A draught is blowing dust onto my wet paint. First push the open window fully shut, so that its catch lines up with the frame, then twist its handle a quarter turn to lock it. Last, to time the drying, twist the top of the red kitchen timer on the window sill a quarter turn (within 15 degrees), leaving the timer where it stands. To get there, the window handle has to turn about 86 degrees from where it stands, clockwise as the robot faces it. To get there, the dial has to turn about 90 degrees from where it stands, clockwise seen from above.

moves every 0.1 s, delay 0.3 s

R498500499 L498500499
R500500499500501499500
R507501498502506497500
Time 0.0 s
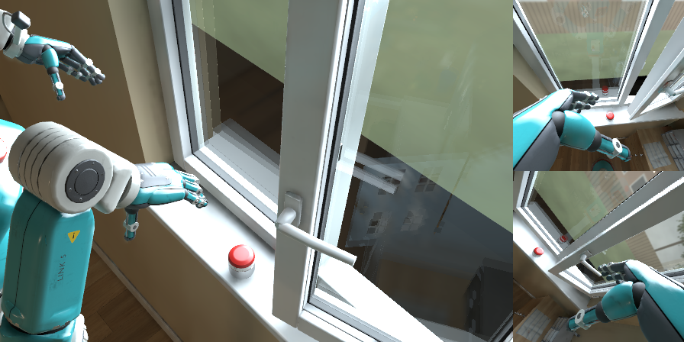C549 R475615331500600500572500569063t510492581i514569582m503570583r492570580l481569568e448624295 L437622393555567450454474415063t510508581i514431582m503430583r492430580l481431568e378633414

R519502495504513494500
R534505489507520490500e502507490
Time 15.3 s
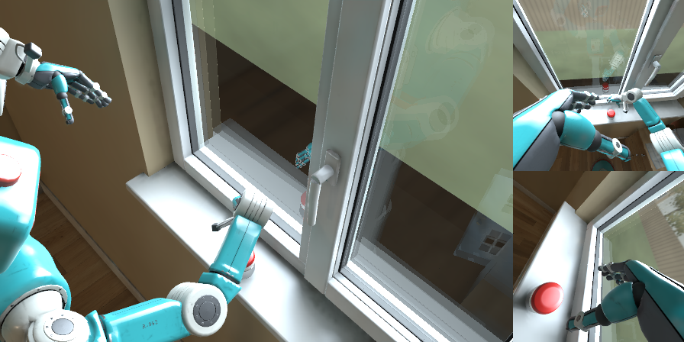C549 R491729410500600500476500597063t510492581i514570582m503570582r492570580l482568568e474703345 L436636394555567450455474415063t510508581i514431582m503430583r492430580l481431568e382648416

R498521498e497521505 L499521498e505525501
R498520498e497521505 L499521498e506524501
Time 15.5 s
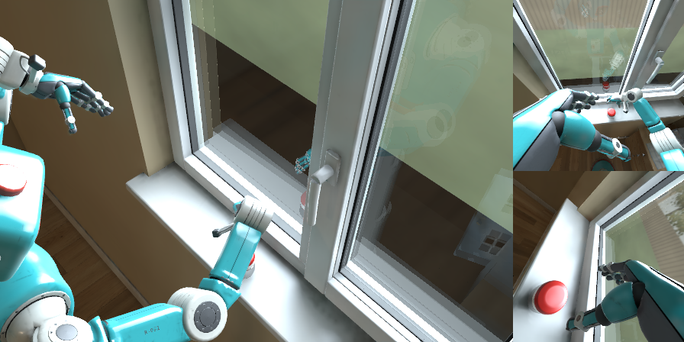C549 R491734409500600500476500597063t510492581i514570582m503570582r492570580l482568568e474708346 L436641393555567450455474415063t510508581i514431582m503430583r492430580l481431568e382653416

R498519498e498520504 L499520498e506523501
R498515498e499519504 L499516498e506521499
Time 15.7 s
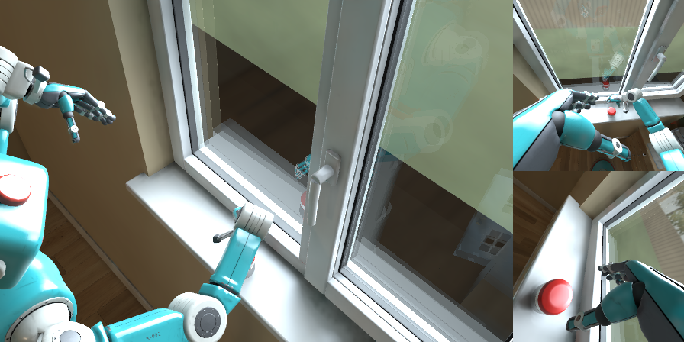C549 R491738409500600500476500597063t510492581i514570582m503570582r492570580l482568568e473713346 L436646393555567450454474415063t510508581i514431582m503430583r492430580l481431568e383658416

R498509498e498513505 L499509498e506515498
Le505507499
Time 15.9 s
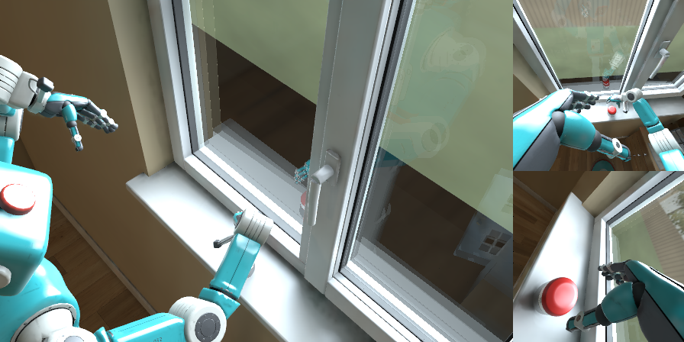C549 R491743409500600500476500597063t510492581i514570582m503570582r492570580l482568568e473717346 L436650393555567450454474415063t510508581i514431582m503430583r492430580l481431568e384663417

hold
hold
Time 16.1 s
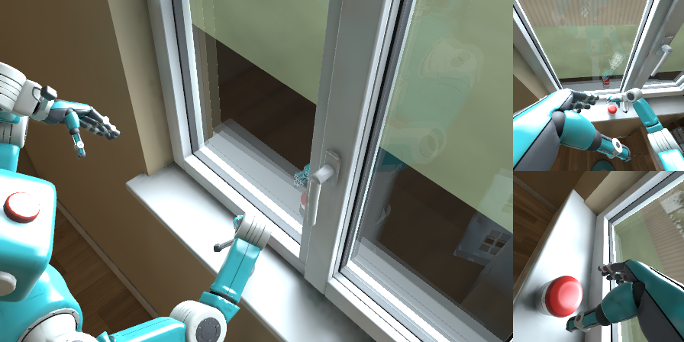C549 R491745409500600500476500597063t510492581i514570582m503570582r492570580l482568568e473721347 L436652393555567450454474415063t510508581i514431582m503430583r492430580l481431568e385666416

hold
hold
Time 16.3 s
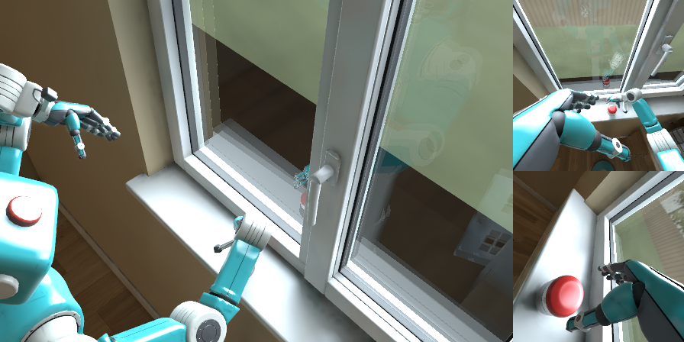C549 R491745409500600500476500597063t510492581i514570582m503570582r492570580l482568568e473721347 L436652393555567450455474415063t510508581i514431582m503430583r492430580l481431568e385666416

R498507497
R498515496
R498521496
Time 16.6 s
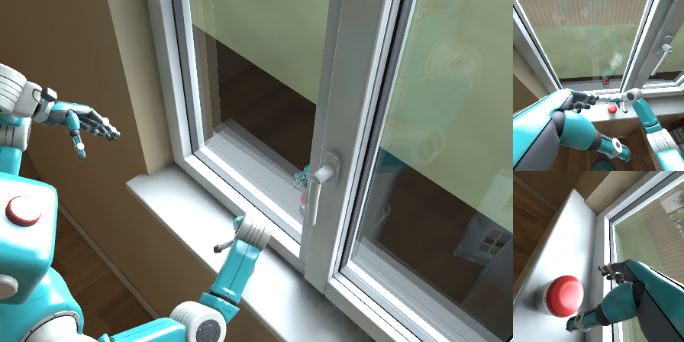C549 R491745409500600500476500597063t510492581i514570582m503570582r492570580l482568568e473721347 L436652393555567450454474415063t510508581i514431582m503430583r492430580l481431568e385666416

R498523496
R498522497
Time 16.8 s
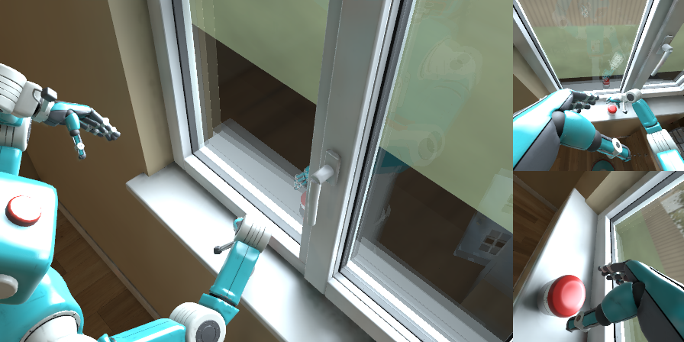C549 R491749409500600500476500597063t510492581i514570582m503570582r492570580l482568568e472723346 L436652393555567450454474415063t510508581i514431582m503430583r492430580l481431568e385666416

R498519498
R498514498
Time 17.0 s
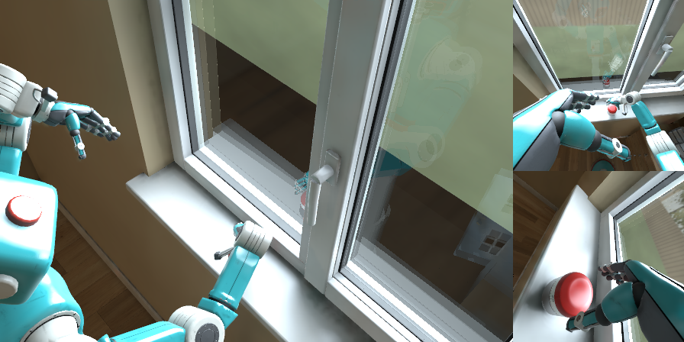C549 R491754409500600500476500597063t510492581i514570582m503570582r492570580l482568568e472725346 L436652393555567450454474415063t510508581i514431582m503430583r492430580l481431568e385666416

R498510498
R498505498
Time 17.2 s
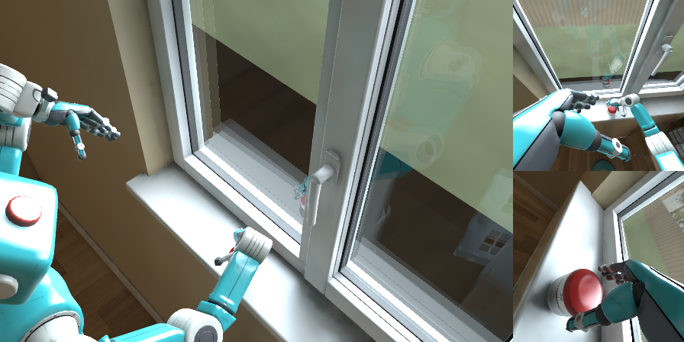C549 R491758409500600500476500597063t510492581i514570582m503570582r492570580l482568568e471726346 L436652393555567450454474415063t510508581i514431582m503430583r492430580l481431568e385666416

hold
hold
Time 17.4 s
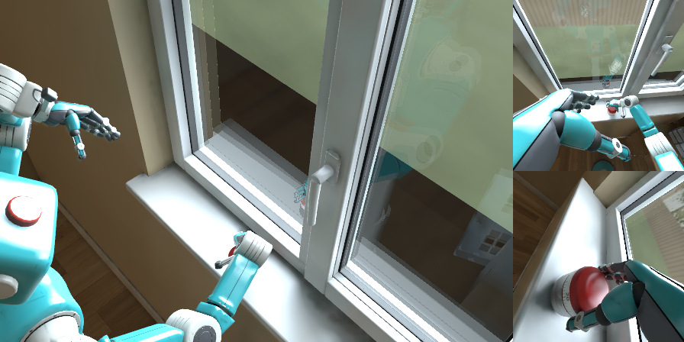C549 R491760409500600500476500597063t510492581i514570582m503570582r492570580l482568568e470727346 L436652393555567450454474415063t510508581i514431582m503430583r492430580l481431568e385666416

hold
Rt500508501i500495501m500494500r500495500l500496502
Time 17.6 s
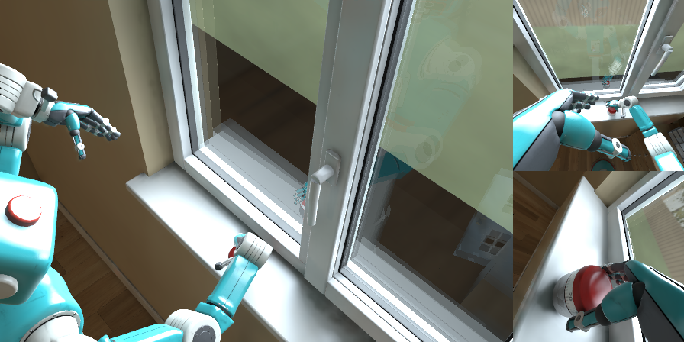C549 R491760409500600500476500597063t510492581i514570582m503570582r492570580l482568568e470727346 L436652393555567450454474415063t510508581i514431582m503430583r492430580l481431568e385666416

hold
Rt500507500i500494500m500494500r500495500l500496502
Rt500501500i500501500m500494500r500495500l500495502
Rt500510501i500495501m500497500r500494500l500498501
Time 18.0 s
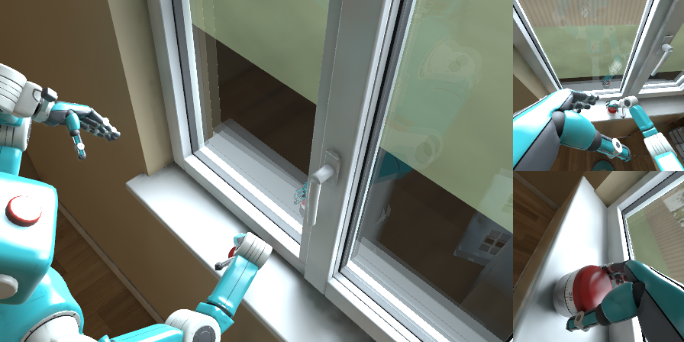C549 R491760409500600500476500597060t510496582i514567583m503566582r492566580l482564570e470727346 L436652393555567450454474415063t510508581i514431582m503430583r492430580l481431568e385666416

Rt501526499i500486502m500493500
Rt502541493i499477501m500489500
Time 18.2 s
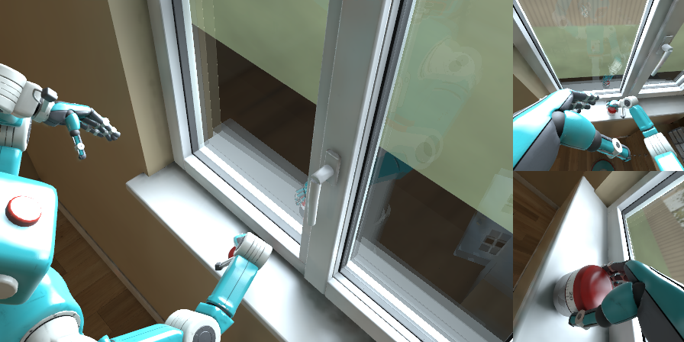C549 R491760409500600500476500597058t510497582i514566582m503565582r492565580l482563571e470727346 L436652393555567450454474415063t510508581i514431582m503430583r492430580l481431568e385666416

Rt502543490i499477500m500487499r500494500
Ri499476499m501486499r500493500l500499500
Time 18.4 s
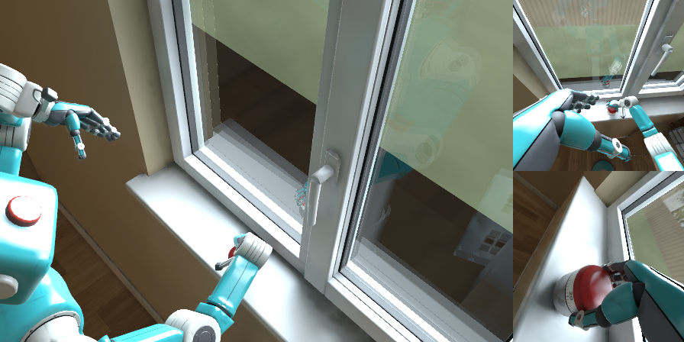C549 R491760409500600500476500597056t511498582i514565583m502565582r492561580l482561571e470727346 L436652393555567450454474415063t510508581i514431582m503430583r492430580l481431568e385666416

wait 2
R498501498
R498503498
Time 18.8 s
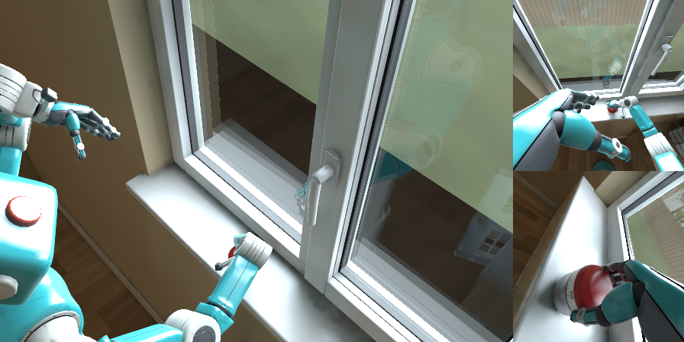C549 R491760409500600500476500597055t511500582i514565583m503565582r491561580l482560571e470727346 L436652393555567450454474415063t510508581i514431582m503430583r492430580l481431568e385666416

R498506498
R498508498
R498509498499503500500
